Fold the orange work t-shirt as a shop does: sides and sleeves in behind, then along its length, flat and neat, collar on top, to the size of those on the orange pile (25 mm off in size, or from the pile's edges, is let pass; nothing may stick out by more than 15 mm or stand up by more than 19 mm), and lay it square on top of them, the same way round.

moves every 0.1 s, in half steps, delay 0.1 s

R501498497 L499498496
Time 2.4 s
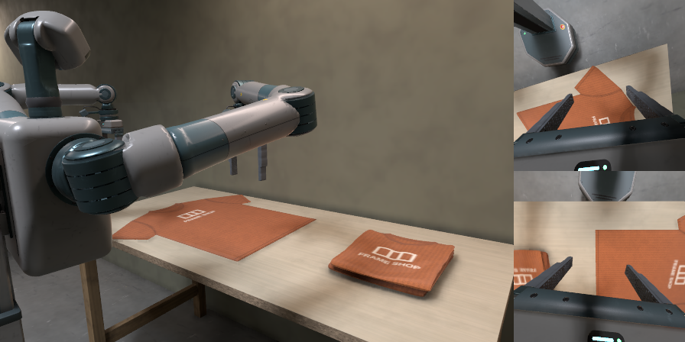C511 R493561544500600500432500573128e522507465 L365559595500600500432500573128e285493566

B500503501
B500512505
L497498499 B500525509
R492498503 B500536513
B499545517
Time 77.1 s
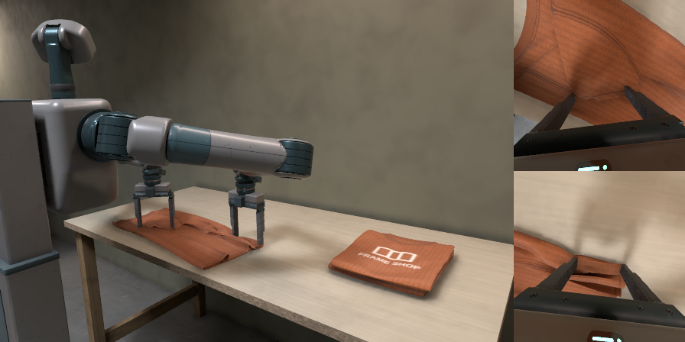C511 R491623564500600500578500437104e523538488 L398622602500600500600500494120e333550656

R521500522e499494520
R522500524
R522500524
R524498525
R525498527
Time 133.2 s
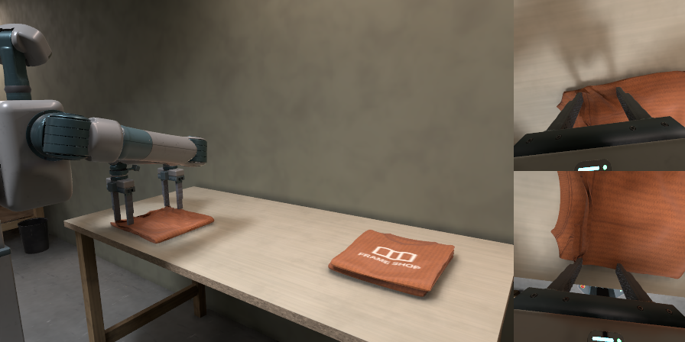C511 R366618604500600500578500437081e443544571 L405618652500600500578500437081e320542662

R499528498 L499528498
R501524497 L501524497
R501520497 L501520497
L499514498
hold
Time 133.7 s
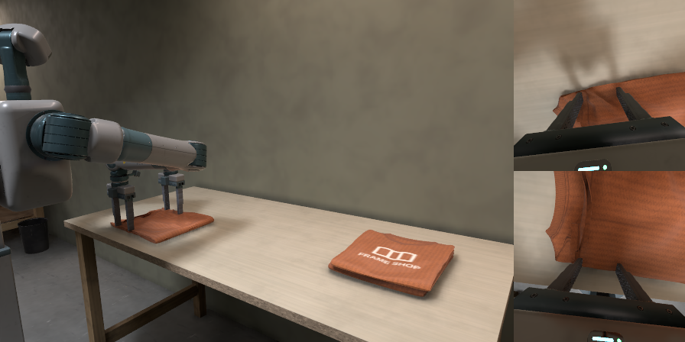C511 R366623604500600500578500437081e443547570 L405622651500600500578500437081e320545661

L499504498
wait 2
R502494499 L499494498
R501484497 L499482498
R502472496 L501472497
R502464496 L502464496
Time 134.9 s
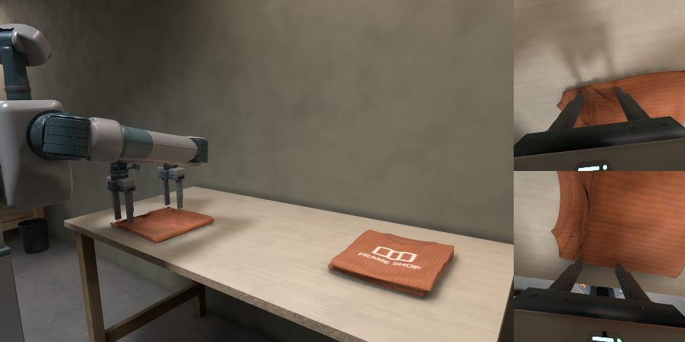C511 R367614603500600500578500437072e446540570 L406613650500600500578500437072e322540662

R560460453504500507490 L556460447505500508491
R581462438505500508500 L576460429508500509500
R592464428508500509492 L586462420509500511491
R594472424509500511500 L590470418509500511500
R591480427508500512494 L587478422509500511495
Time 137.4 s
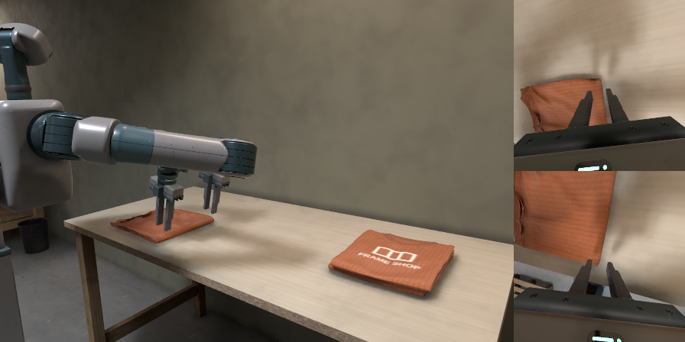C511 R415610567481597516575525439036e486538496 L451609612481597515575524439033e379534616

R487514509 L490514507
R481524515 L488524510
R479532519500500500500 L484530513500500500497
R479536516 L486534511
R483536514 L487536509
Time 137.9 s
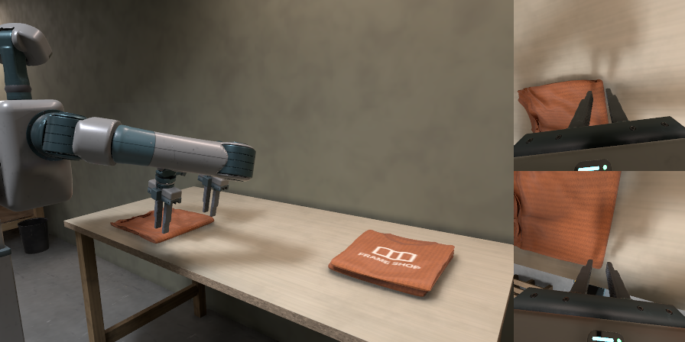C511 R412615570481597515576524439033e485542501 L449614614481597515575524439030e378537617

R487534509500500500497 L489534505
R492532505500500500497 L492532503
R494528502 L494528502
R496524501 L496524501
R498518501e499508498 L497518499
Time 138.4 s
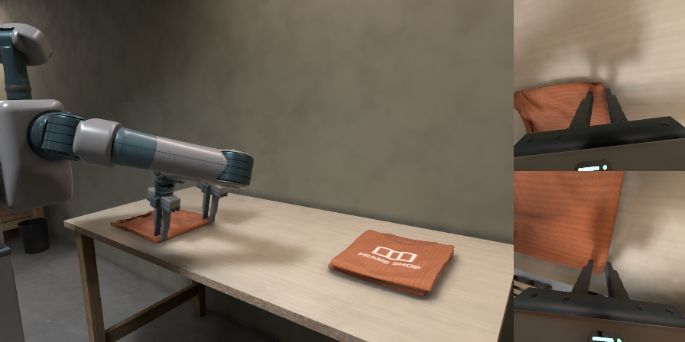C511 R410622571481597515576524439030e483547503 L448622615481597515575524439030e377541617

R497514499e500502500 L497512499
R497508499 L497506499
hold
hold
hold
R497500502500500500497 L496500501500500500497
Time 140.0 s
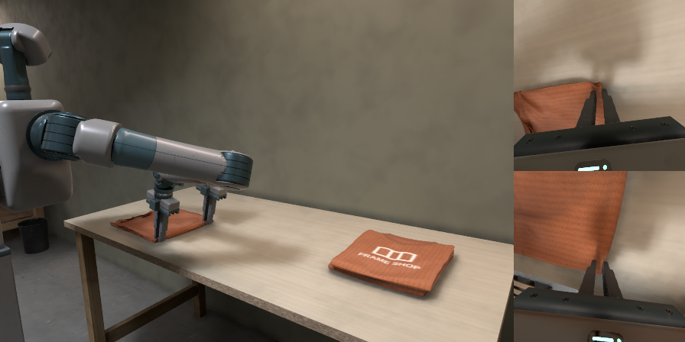C511 R409623572481597516575525439010e483547504 L447622616481597515575524439007e376542619

R495504503499500498495 L494506502
R497504502500500500500
hold
hold
R498500501 L495498503
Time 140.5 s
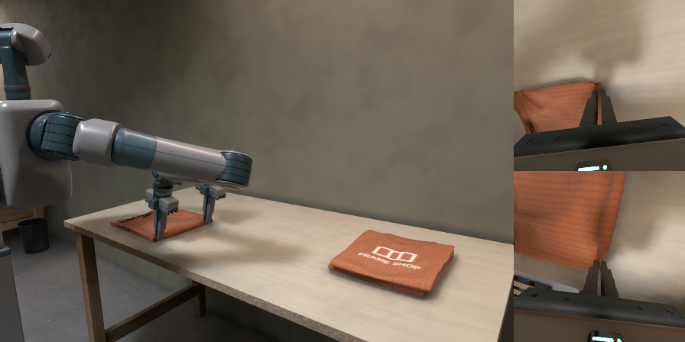C511 R408622572481597516576525439007e483547505 L446622616481597516575524439008e376542619

R498492501 L495490503
R498482501 L495480503
R497472499 L496472501
R497462499 L496462501
R496454501 L496454501e502472506
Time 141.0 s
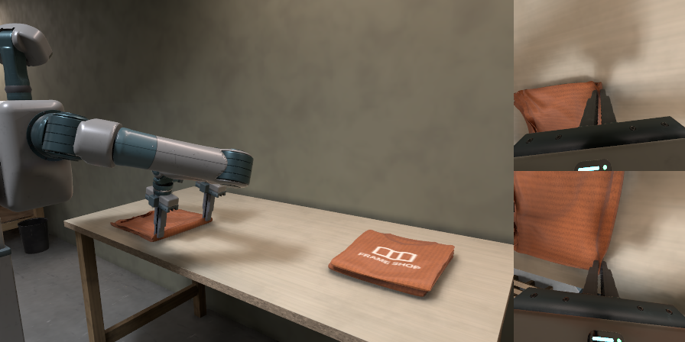C511 R408619573481597515576525439007e483545506 L446618616481597515575524439007e375540621

R497446502 L497444502e506464506
R497438502 L497436502
R497428502499500498500e505452516 L497426502499500498500
R496416505498500497500e503440527 L495416503498500497500
R494406506495500496500e504432531 L493404507495500496500
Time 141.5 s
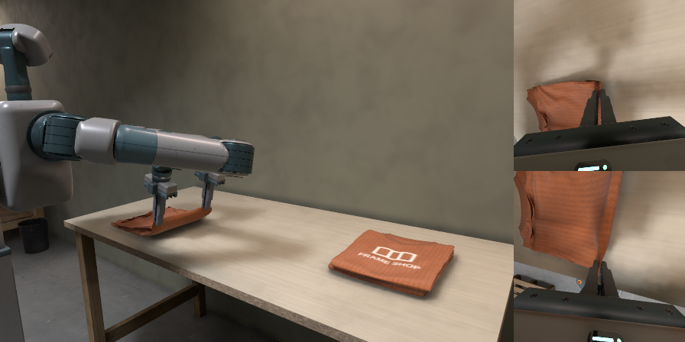C511 R408605573482597515576524439007e484537508 L446605617482597515576523439007e374531624

R494398509494500494500e501426538 L492396510495498496500
R492388510493500493500e496420545 L492388510494500494500
R492384510493500493500e493414545 L490384511493500493500
R492380510493500493500 L490380511493500493500
R492380510493500493500 L490380514495500492500e484426520
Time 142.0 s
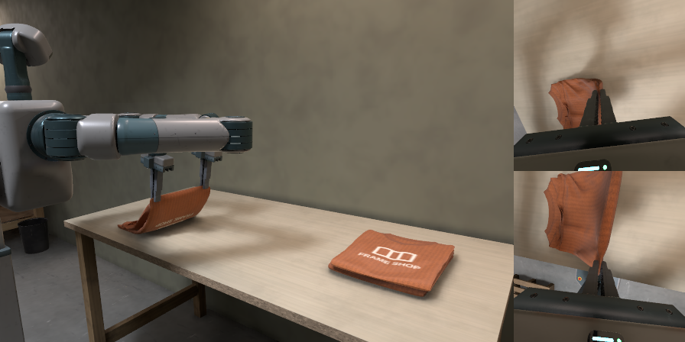C511 R407582575486598511577518438007e484519517 L445582619487599511577517438007e370519631

R490382511493500493500 L489382512496500493500e481416515
R490386511493500493500 L489384512496500493500e483422511
R489388512495500492500 L489388512494500494500e483432506
R489390512496500493500 L489390512493500493500e480428506
R489394512496500493500 L488394515494500494500e481426500
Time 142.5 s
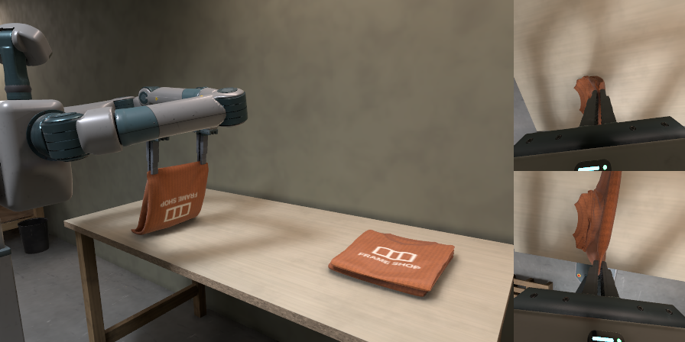C511 R406558578492599507577511437007e479500524 L443558622492599507577511437007e366502634

R489396512494500494500 L488396515496500493500e483432499
R489402512494500494500 L487400513496500493500e484442498
R489406512494498494500 L487404513494500494500e482438495
R489412512496500493500 L487410513494500494500e483436492
R489416512496500493500 L487416513e483444489
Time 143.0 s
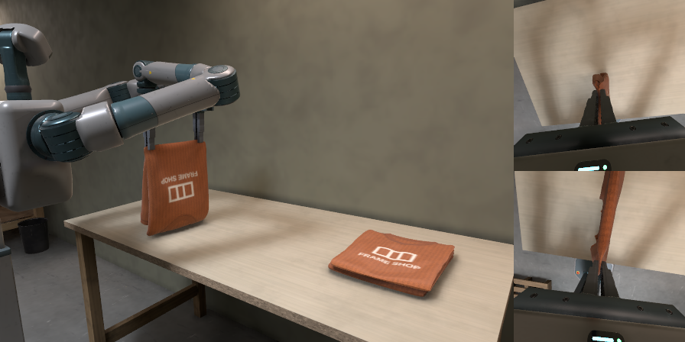C511 R404537581496600503578505437007e473486529 L442537625496600503578505437007e361488634

R490422511496500493500 L488422510497498495500e491458489
R489430509 L489430509497500495500e492468491
R491440508497500495500 L491438508497500495500e495474492
R493450507e476458504 L491450508e495478492
R493466504498500497500e483466499 L492466505499500498500
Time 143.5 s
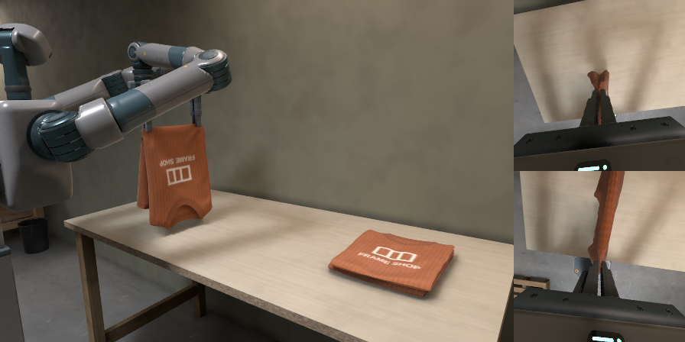C511 R403523583499600501578501437007e468476532 L440523627499600500578501437007e358480632

hold
hold
hold
hold
hold
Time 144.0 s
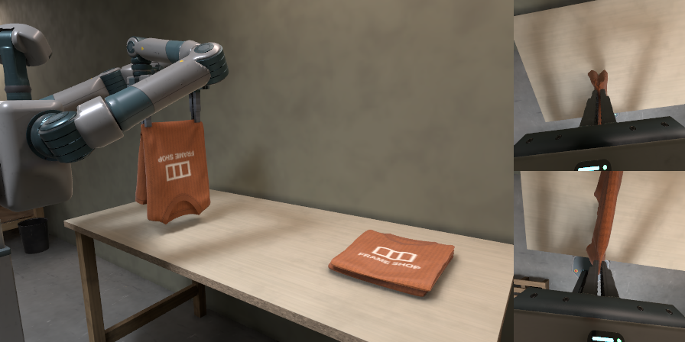C511 R403521583500600500578500437007e466473531 L440521628500600500578501437007e358478632

hold
hold
hold
hold
hold
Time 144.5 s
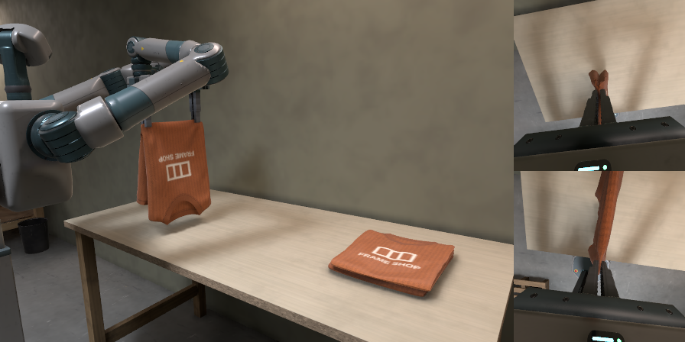C511 R403521583500600500578500437007e466473531 L440521628500600500578501437007e358478632

hold
hold
hold
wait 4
R502498499500498500500 L495498503499498498500
R509498499500494500500 L494498509499494498500
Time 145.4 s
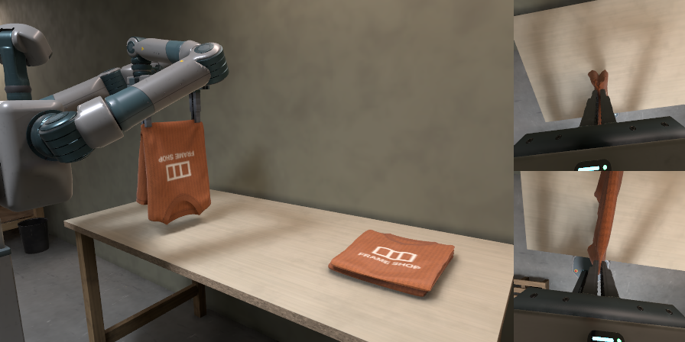C511 R403521583500600500578500437007e467473531 L440521628500600500578501437007e358478632

R516498499500490500500e508506490 L494496516499488498500
R520498501500486500500e508500483 L494496520502484499500
R524496501501482497500e507492478 L492496524502482499500
R527496501501478497500e509498480 L490496525502478499500
R533496503502474496500 L488496529502476499500
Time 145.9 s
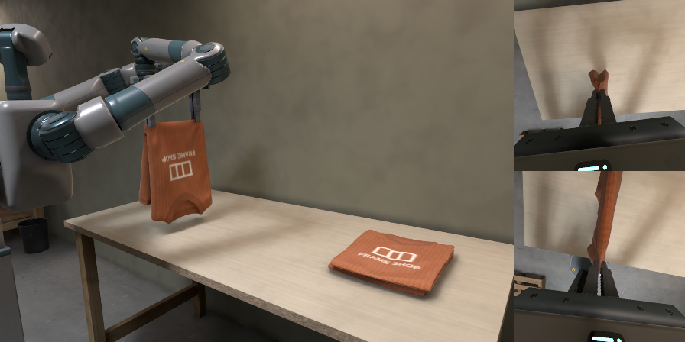C511 R407521583500600500583500445007e468472528 L439521632500600500584500445007e357478633

R537496505502472499500 L487496532502472499500
R543496508503470498500e516514480 L489496534503470498500
R545496511502470496500e512502475 L490496535502470496500
R548496512504468495500e510500475 L488496536502468496500
R552496514504466495500e510500475 L485496536504466495500
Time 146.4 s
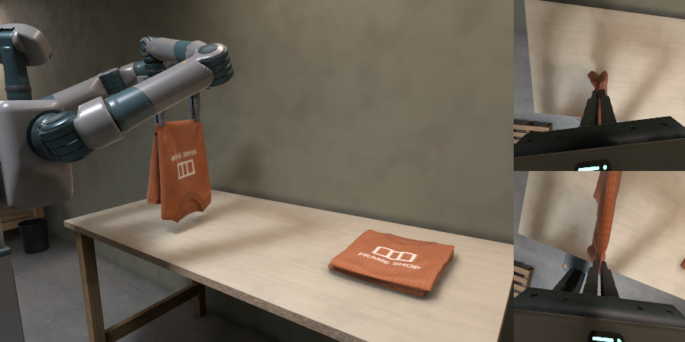C511 R417521585501600502593500464007e471474523 L437521639502600502593499464007e354478636

R555496519504464495500e508498476 L484496537504464495500
R559496521503462493500e509504480 L486496538504462495500
R561494525503462493500e510512489 L486496538504462495500
R563496528505462492500e508508490 L486494538503462493500
R566496531505460492500e506502487 L485494536505460492500
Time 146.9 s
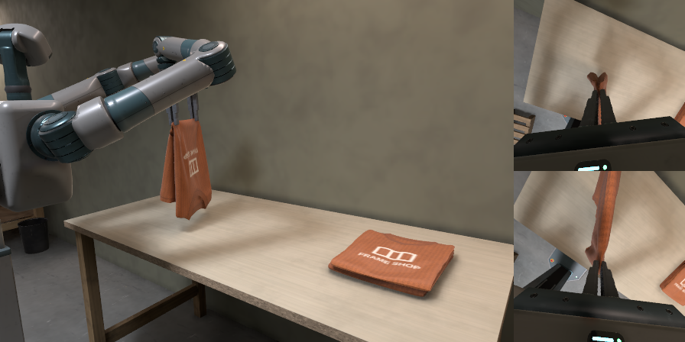C511 R429520590504600505599497490006e473474518 L435520647504600505599497490007e350477639

R566494536505460492500e505504492 L484494534505460492500
R567494537505460490500 L483496533505460492500
R568494542505460490500 L485496531503460491500
R568496546504460488500 L488496529505460490500
R568496549504460488500 L491496530505460490500
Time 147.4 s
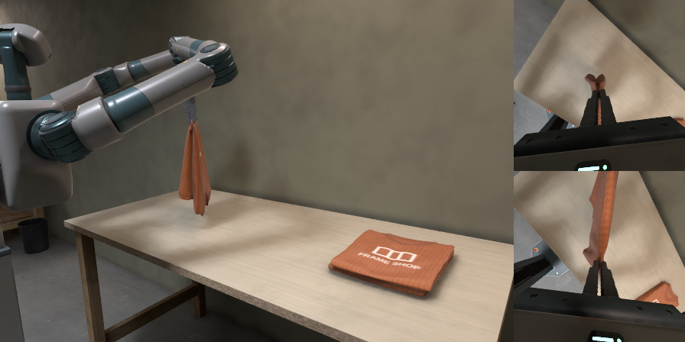C511 R443520597507599509598492516006e474475517 L433520653507599509598491516006e346477642

R567496552506460487500 L491496527504462488500
R565496553507460486500 L492496524504462488500
R564494554507462486500 L494494523505462485500e480496510
R562496555506464484500 L496494519505464485500e482494509
R559496554506466484500 L496494519505466485500
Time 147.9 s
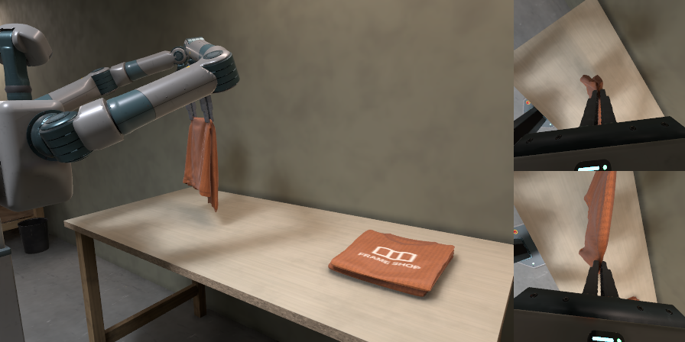C511 R459520609512598516587482545006e474480522 L432519660513598516587481545006e340476645

R557496554506466484500 L498496518505468485500
R552496554506468484500 L499496517505468485500
R549496554506470484500 L501496516505470485500
R545494552505474485500 L502496513506474487500
R541494548505476485500 L502496511504476488500
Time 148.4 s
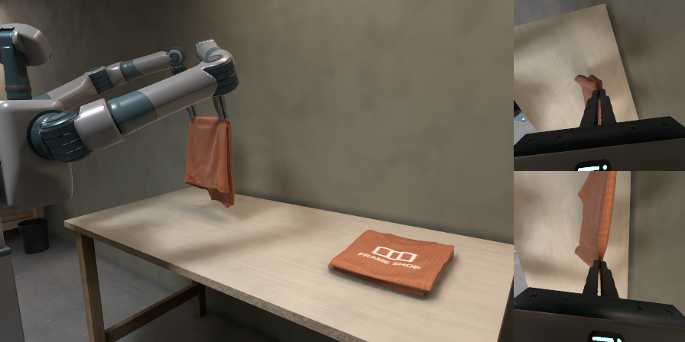C511 R471519621518596523572471563006e473482526 L432519664519595523572471563006e336475647

R534494542503478486500 L503496508504478488500
R531496537503480486500 L503496508502480489500
R526496533504484488500 L502496506502484489500
R522498526503486491500 L501496504502486492500
R511498517 L499498503
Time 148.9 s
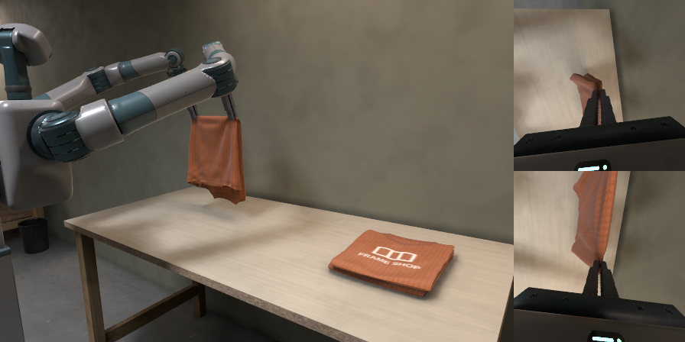C511 R478519630523593528559464572006e472483531 L433519666523593528559464572006e334475648

L498498501501496497500
R500496500
R499496498 L497498499500500500495
hold
hold
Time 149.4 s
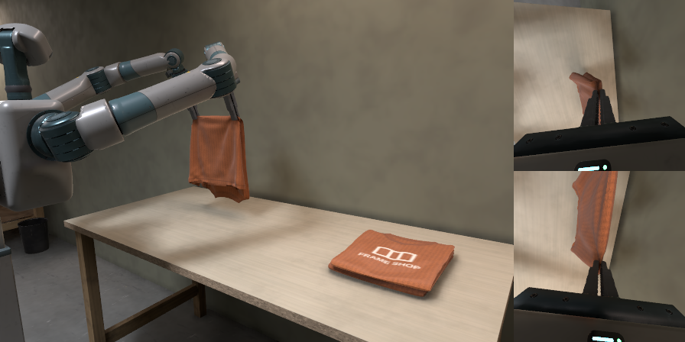C511 R480519631523593529556463574006e472483531 L434519667523593529556463574005e334475648

hold
hold
hold
L496496498
R496496498
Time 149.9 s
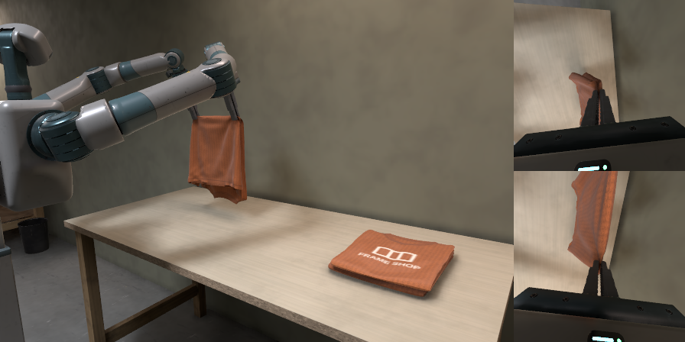C511 R480519631523593529556463574006e472483531 L434519667523593529556463574005e335475648

hold
hold
hold
L496498498
hold
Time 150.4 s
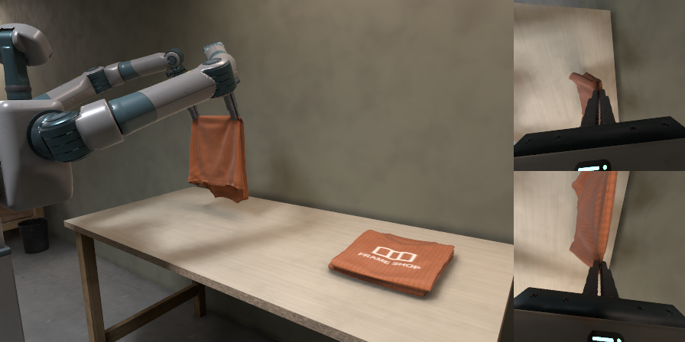C511 R480519631523593529556463574006e472483531 L434519666523593529556463574005e335475648

hold
hold
hold
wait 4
B500498500
B501493500
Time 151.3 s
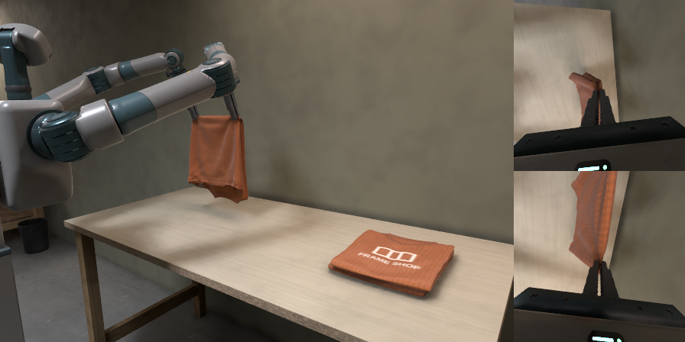C511 R480519631523593529556463574006e472483531 L434519666523593529556463574005e335475648

B501486500
B502480500
B502475500
B502470500
B503465500
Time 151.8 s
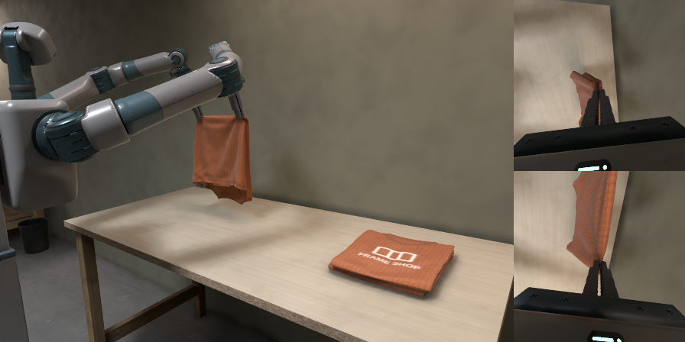C511 R488519626523593529556463574006e481483524 L442519661523593529556463574005e344475641

B504460500
B504455500
B504450500
B504446500
L501496494 B505442500
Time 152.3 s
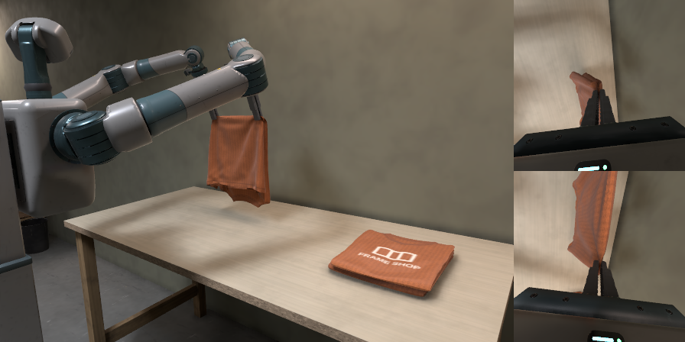C511 R508519612523593529556463574006e503483510 L462519647523593529556463574005e366475627

B505439500
B506436500
B506434500
B506432500
R498498497 B506430499
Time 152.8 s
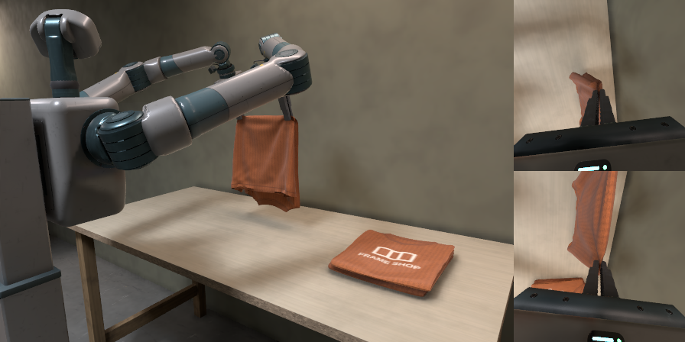C511 R537519593523593529556463574006e532483490 L491519628523593529556463574005e395475607

B506428499
B506427500
B506427500
B506427500
B506428500
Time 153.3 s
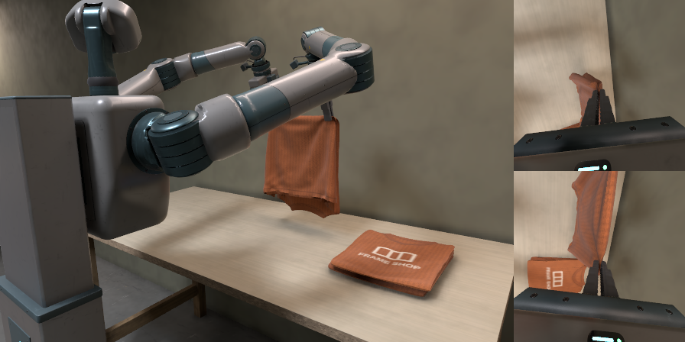C511 R571519570523593529557463574006e566483467 L525518605523593529557463574005e429475584

B506429500
B506431500
B506433500
B505435500
B505437500
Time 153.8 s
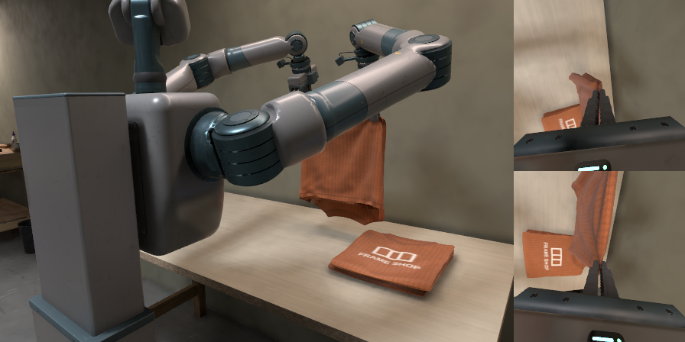C511 R603519548523593529557463574006e597483446 L557518583523593529557463574005e460475563

B505441500
B505445500
B504448499
B504452500
B504458500
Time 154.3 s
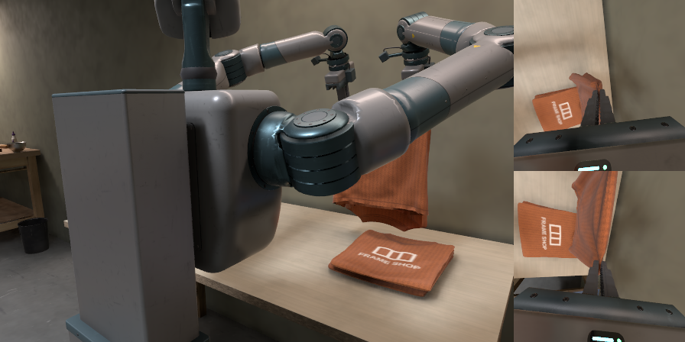C511 R629519530523593529557463574006e622483429 L583519565523593529557463573005e485475546

B503463500
B502467500
B502472500
B502478500
B502484500
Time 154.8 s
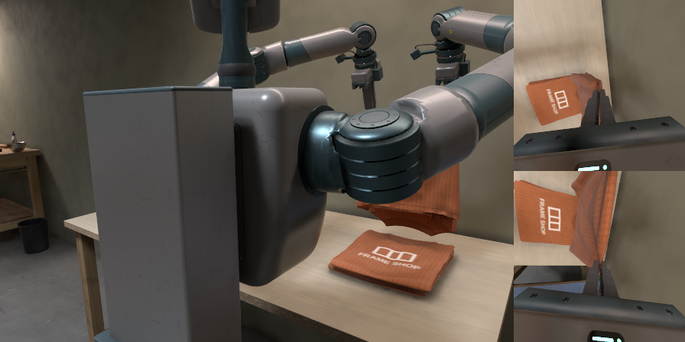C511 R644519520523593529557463574006e636483419 L598518555523593529557463573005e499475537

B501490500
B500496500
hold
hold
hold
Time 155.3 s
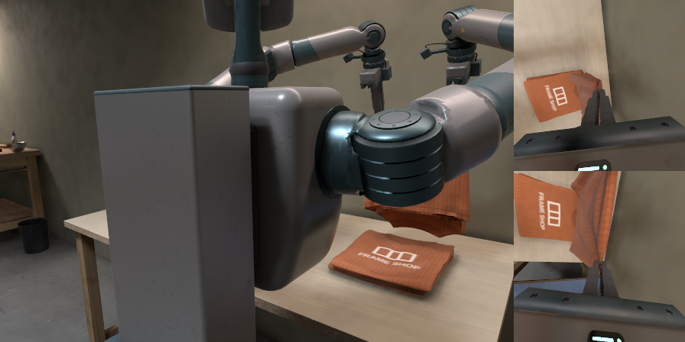C511 R646519518523593529556463574006e638483418 L600518553523593529557463574005e501475535

hold
hold
hold
R502496511502500499500 L503498512502500499500
R509496525503500498500 L510498527
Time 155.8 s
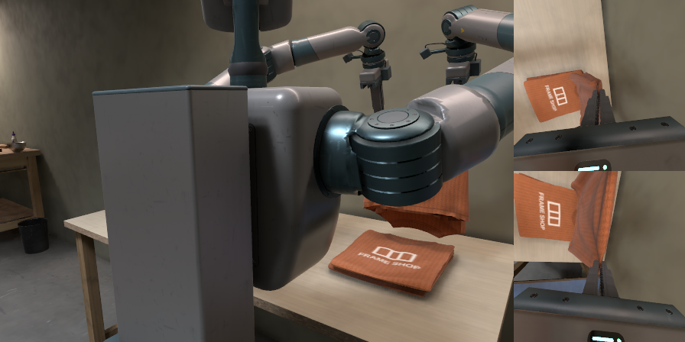C511 R647519518523593529557463574006e638483418 L601519553523593529557463573005e502475535

R514498536 L518500538502500496500
R519500540504500495500 L520502542504500495500
R520502542504500495500 L523504542505500497500
R522500541506502494500 L521502543507500496500
R522502541 L523502542
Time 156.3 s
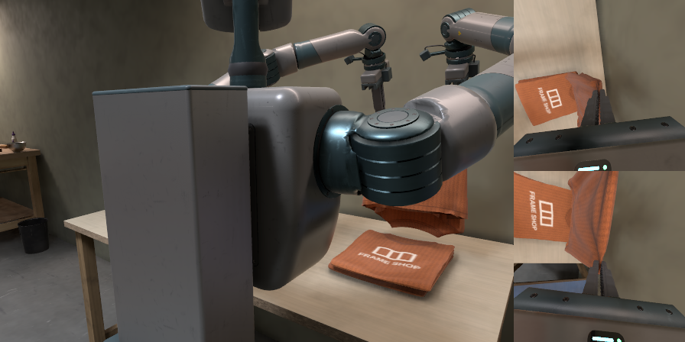C511 R651519526525592531556460573006e635484424 L605519561525592531556460573005e506478534

R522504541505502497500 L523504542507502496500
R522506541505500497500 L523506542507502496500
R523508540507500496500 L525508541
R525508539507500496500 L525508541507500496500
R524510537507502496500 L527510537507500496500
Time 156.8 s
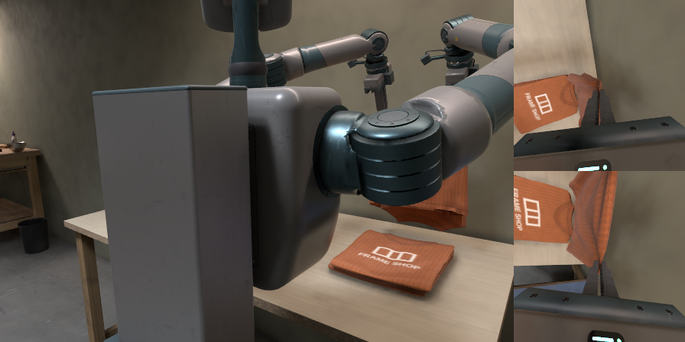C511 R656521535527590534556457571006e632485431 L611521571527590534556457571005e511481532

R526514536507502496500 L528516539507500496500
R526522536507502493500 L528522539507502496500e538524482
R526530536 L528530539507502496500e536526482
R524534532507500496500 L525534534508500495500
R515536523505500497500 L518538524
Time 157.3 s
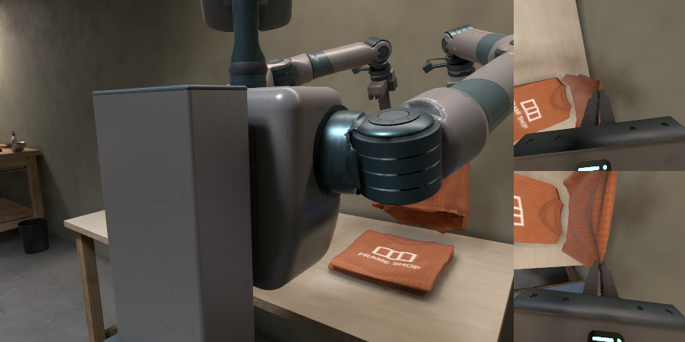C511 R662526543530588537555452568006e629489437 L617526580530588537556452568005e517485529

R509538513 L509540513
R501542502 L499542503
R497542495 L494542494
R491544489 L488542489
R489542486502500499500 L487542484
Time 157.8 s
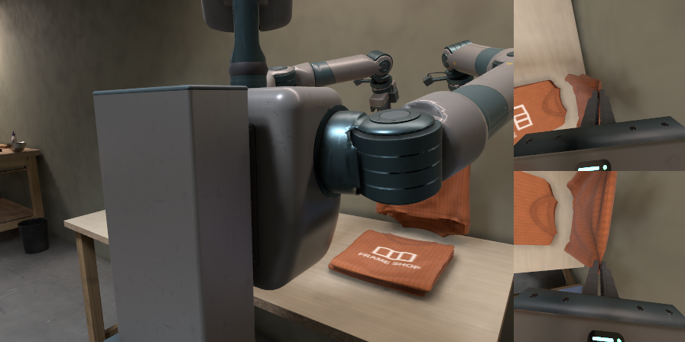C511 R664534546531587539555450567006e631493436 L619534582531587539555450567005e517490531

R481538479 L481538479
R476534470 L477536472
R470530465 L470530465
R467526460 L465526461
R466520458 L464520459e465500520
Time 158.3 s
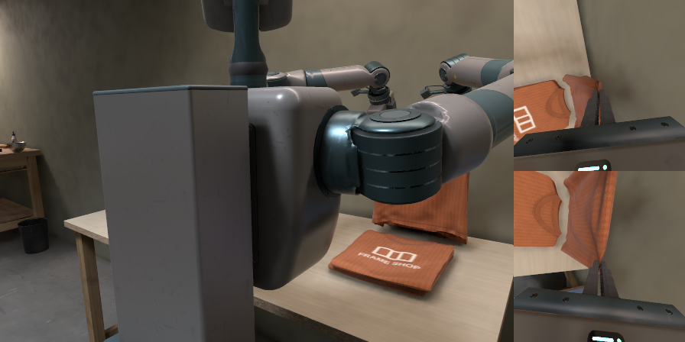C511 R660543540532586539555450567006e637498428 L615543577531586539555450567005e509493538

R466514458 L466516458
R467510457 L464510456
R466508455 L464508456
R466506455 L464504456
R464504456 L464504456
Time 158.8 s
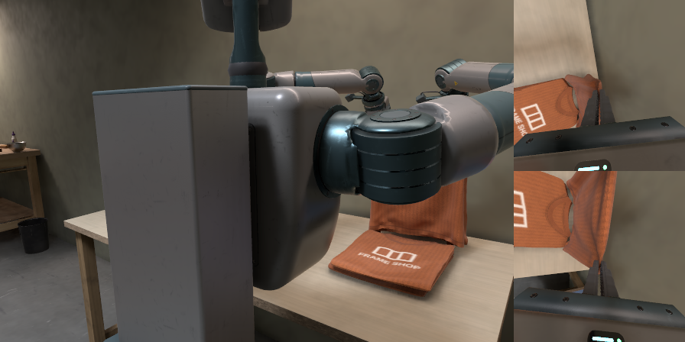C511 R653547532532586539555449567006e642499420 L608547568531586539555450567005e501491542

R466504458 L466504458
R467504460 L467506460
R468504461 L468506461e481496508
R469504460 L469504460e484494505
R470504462 L470504462e482492505
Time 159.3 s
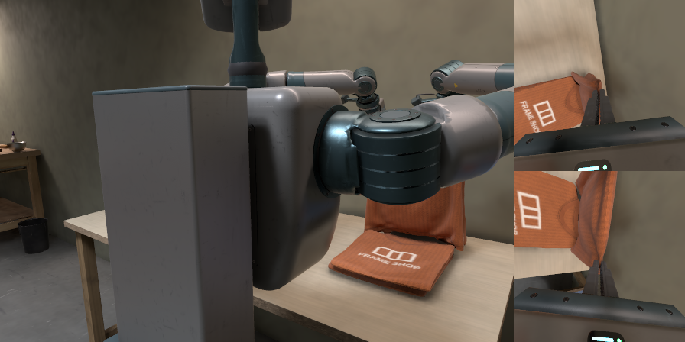C511 R647548524532586539555449567006e645499415 L602548560531586539555450567005e496490544

R472504464 L472504464e484498505
R473504465 L473502465
R475502469 L475502469
R481502479 L481500479
hold
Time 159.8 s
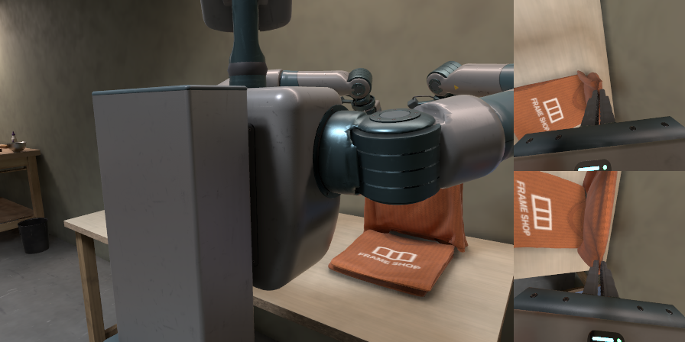C511 R641549516532586539555450567006e647499409 L597549553531587539555450567005e492489545

hold
hold
hold
hold
hold
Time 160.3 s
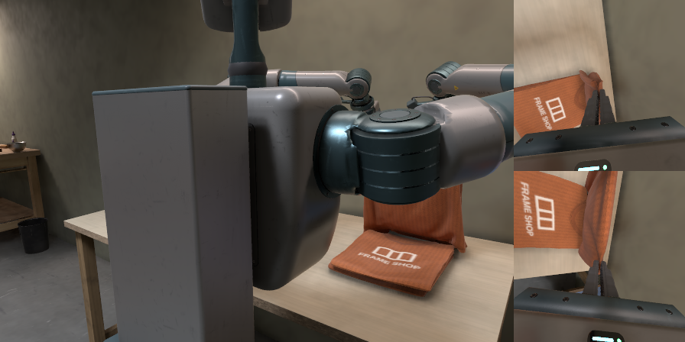C511 R641549515531587539555450567006e647499409 L596549552531587539555450567005e492489545

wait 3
R491506489 L491506489
R482514480 L482516480
R475526469 L476528470
R470532462e508514483 L469534463
R467542457e509516480 L464542456
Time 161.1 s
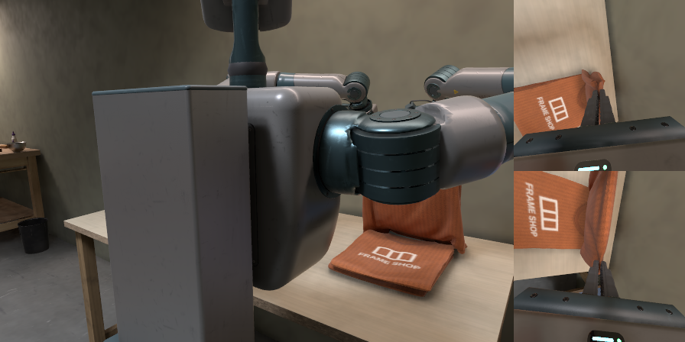C511 R637553511531586539555450567006e648501406 L593553548531587539555450567005e490490546

R462546453 L461548451
R458552451 L460554450
R458556446 L458556446e492522510
R457560445 L458560446e494522509
R458560446 L457560445
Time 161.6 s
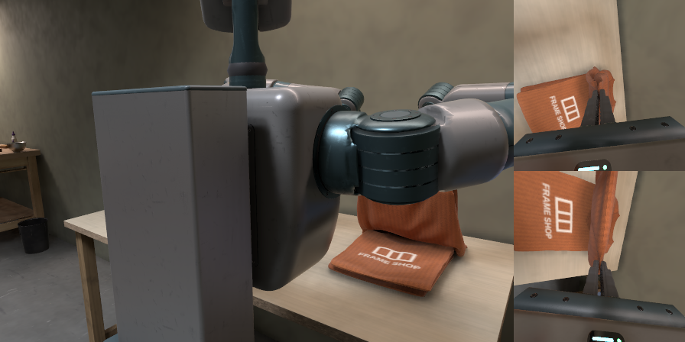C511 R630565501532586539555449567006e650506401 L585565537531586539555450567005e488494548

R458562446 L456562447
R460560450 L460558450
R462556456 L463556455
R467550460 L466552458
R472544464 L470544465
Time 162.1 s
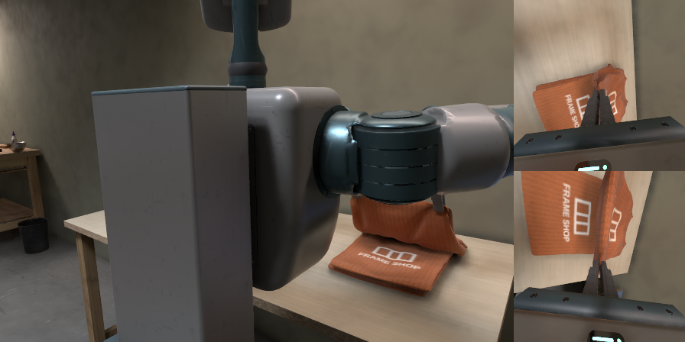C511 R622578491532586539555449567006e652513397 L577578527531587539555450567004e489501549

R476536470 L476534470
R482522480 L485522481
hold
L495502496
hold
